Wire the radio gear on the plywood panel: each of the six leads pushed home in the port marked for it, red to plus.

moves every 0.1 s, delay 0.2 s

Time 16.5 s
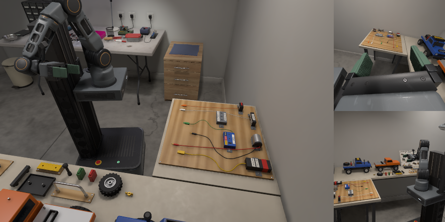C539 R399593439599507490493465407094e385540502

hold
B500500498
B500500493
B500500484
B500500475
B500500467
B500500461
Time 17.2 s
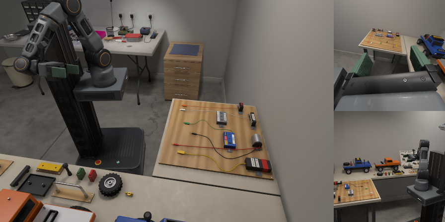C539 R397593439599507487491465407094e385540502

R499500500 B500500454
B500500447
B500500441
B500500435
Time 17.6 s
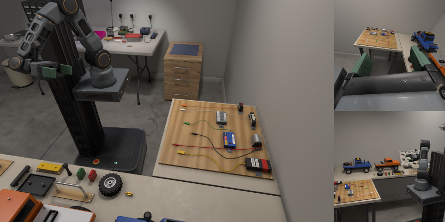C539 R386593438597507476480464409094e382540502

B500500430
B500500426
B500500422
B500500419
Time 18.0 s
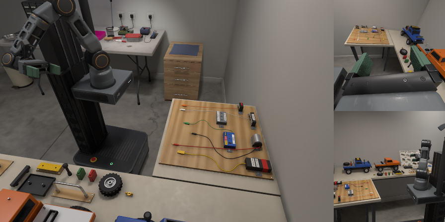C539 R370593439590507457462464414094e377540503

B500500415
B500500414
B500500412
B500500412
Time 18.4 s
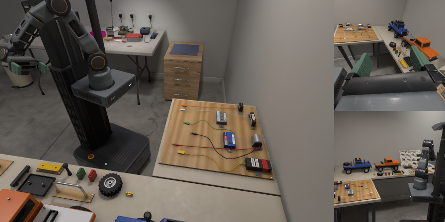C539 R348593446576507435441464427094e373540505

B500500413
B500500414
B500500415
B500500418
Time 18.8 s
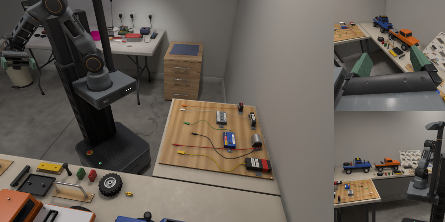C539 R331593456560507420427464442094e368540509

B500500422
B500500426
B500500430
B500500436
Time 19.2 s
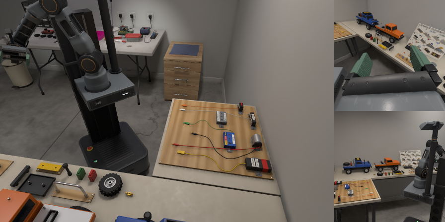C539 R316593472537507407414464463094e365540513

B500500442
B500500449
B500500455
B500500463
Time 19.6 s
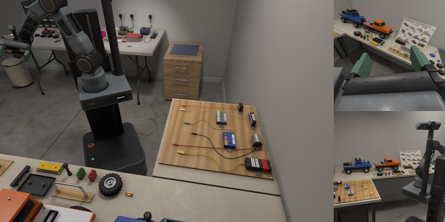C539 R308593484520507402409464479094e364540516

B500500469
B500500477
R500500499 B500500485
hold
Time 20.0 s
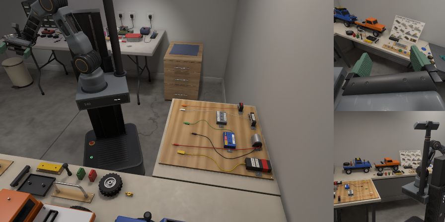C539 R304593492511507401407464487094e363540518

B501500502
B505500511
B509500521
R501500498 B513500531
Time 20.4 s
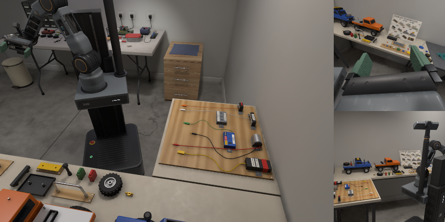C539 R304593492510507401407464488094e363540517

B517501539
B521501546
B524501553
B527502560
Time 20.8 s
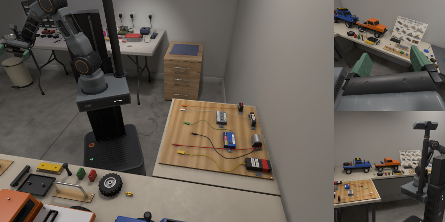C539 R309593479519507402409465479094e366540508

B529502567
B532502571
B534502574
B536503580
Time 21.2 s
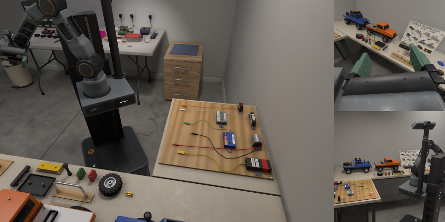C539 R324593452539507408415465461094e373540494

R501500499 B537503584
B539503585
B539503584
B538503584
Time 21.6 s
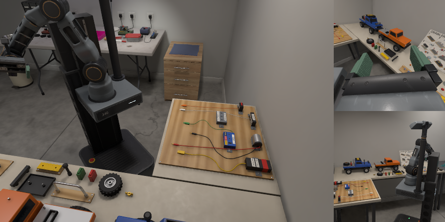C539 R345593428558507419425465444094e385540477

B537503583
B537503581
B536503578
B534503574
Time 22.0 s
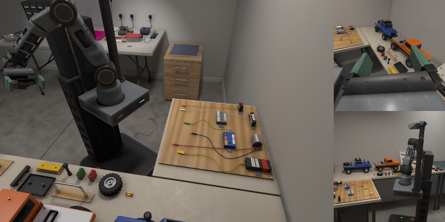C539 R379593404577507437443465426094e402540464

B531503569
B528502562
B526502555
B523502549
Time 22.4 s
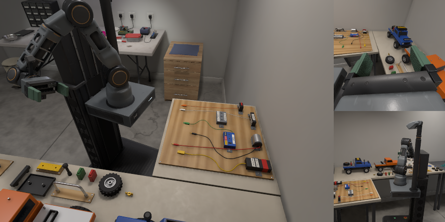C539 R405593394588507453458465416094e418540457

R499500500 B519502542
B515501533
B511501524
B507501516
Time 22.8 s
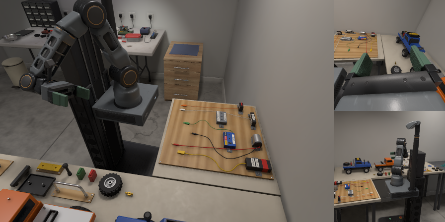C539 R427593389594507466471464411094e429540453

B503501509
hold
hold
hold
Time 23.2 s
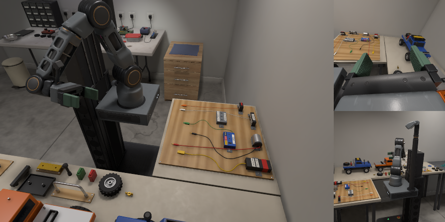C539 R431593388595507469473464410094e431540453

R500500500
hold
hold
R507501500500499500500 B500500500
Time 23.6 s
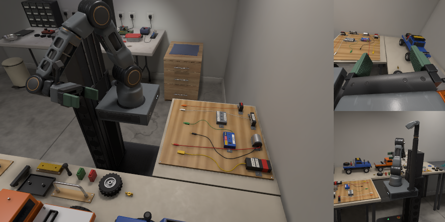C539 R431593388595507469473464410094e431540453

R514503501500497501500
R522505502499492502500
R526507502498487503500
R526508501497484504500
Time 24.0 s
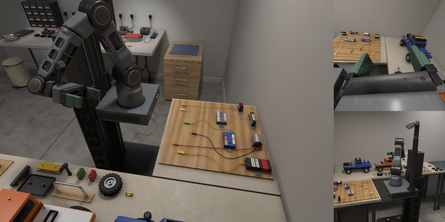C539 R435594389596508472476464410094e433540453

R523508502497482504500
R521508502497481504500
R521509502497481504500
R522509502497481505500
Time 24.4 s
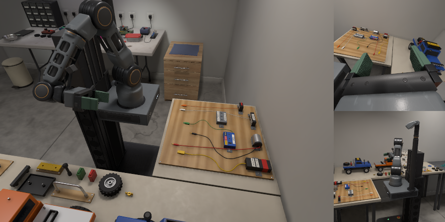C539 R445597389599512495500460408094e433541447

R522509502497481505500
R521510501497481504500
R521510501497481504500
R522511502497481504500
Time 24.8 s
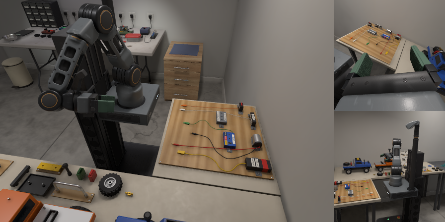C539 R454601390596520522528457414094e436543441

R522511502497482505460
R521512501497482505460
R521512501497481504460
R522512502498481504460
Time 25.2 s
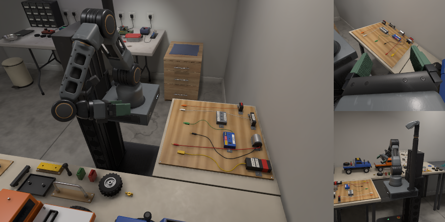C539 R463606390585527545553456427094e440546434

R521512502498481505500
R521513501497481505500
R521513501497481504500
R521513501497482504500
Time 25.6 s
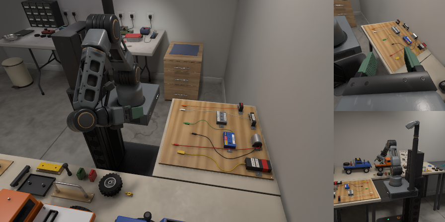C539 R472611391567534566574458447058e446549428

R520514501497482504500
R519514501497482504500
R519514501497481504500
R520514501497481504500
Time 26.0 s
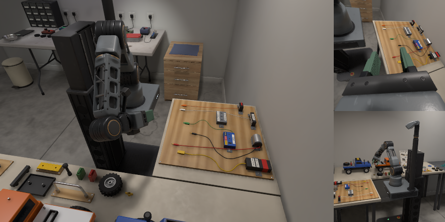C539 R480616391545540580587461470050e454553422

R519515501497481504500
R519515501497481505500
R518515501497482505500
R518515500497482504500
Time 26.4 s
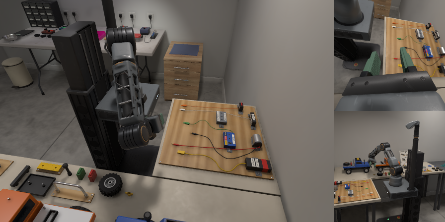C539 R489623391515546587595468501050e463558418

R517515500497481504500
R516515500497481504500
R516515501497481504500
R515515501497481504500
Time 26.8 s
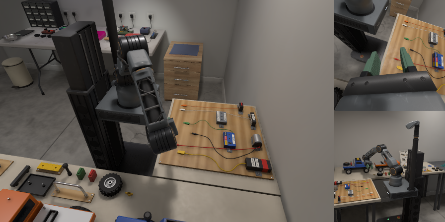C539 R497630391488550586592474528050e473564416

R515515500497481504500
R514515500497482504500
R514516500497481504500
R513516500497481504500
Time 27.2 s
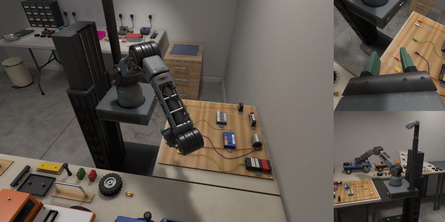C539 R502635391465552578584480550050e483570416

R512515500497481504500
R511515500496481505500
R510515500496481505500
R510515500497481504500
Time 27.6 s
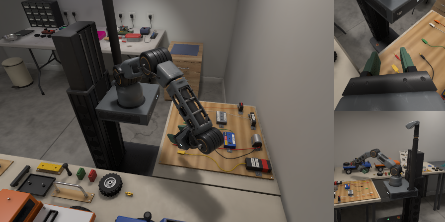C539 R508641391443552563568488572050e492576418

R508514499497482504500
R508515499497481504500
R508516500497481504500
R507518500498484504500
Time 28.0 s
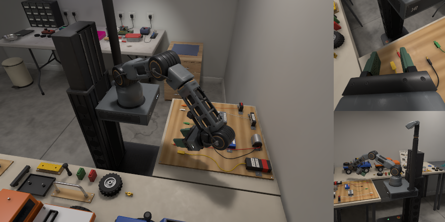C539 R511648390425550543547495588050e499580422

R506519500498488503500
R504518499499493501500
R502514500
R500508500
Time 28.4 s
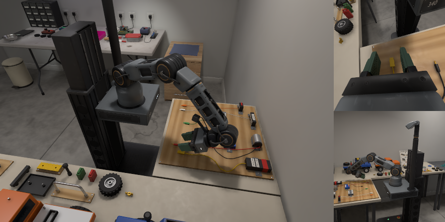C539 R514655390415547524527500596050e504585424

R500503500500500500500
hold
hold
R499504500500500500475
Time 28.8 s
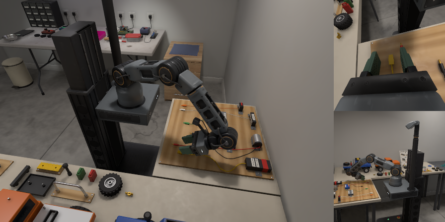C539 R515658390415547523526500597050e505586424

R499510500500501500500
R499517499
R499519499500501500500
R499516500
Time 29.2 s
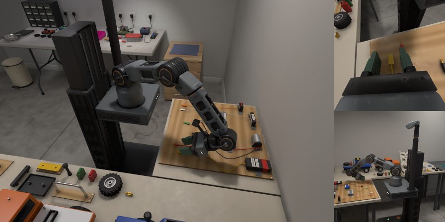C539 R514662390415547524527500596038e505589423

R500511500
R500506500
R500503500
R500503500
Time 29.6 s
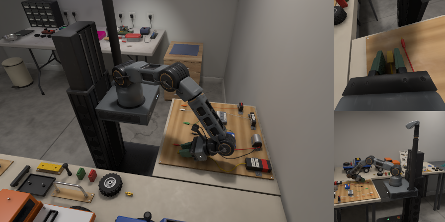C539 R514667390415547524527500596025e506593422

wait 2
R500502500500500500475
hold
R501501500
hold
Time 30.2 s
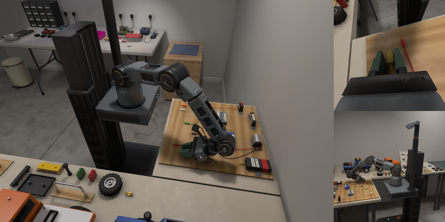C539 R514667390415546524527500596021e506593422

hold
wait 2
R503496499499500499500
R506490499498501498500
R510484500495504496500
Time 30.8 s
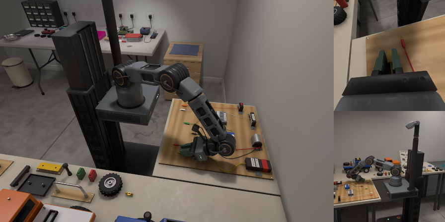C539 R515666390415547524527500596015e506593422

R512482502491508494500
R513483504488510493500
R514485504487510492500
R515487504487511492500
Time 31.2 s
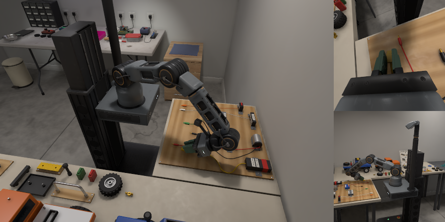C539 R520659391422558526538511592015e505586424

R516487504487511491500
R517488505487511491500
R518489506487511491500
R520490506487511492500
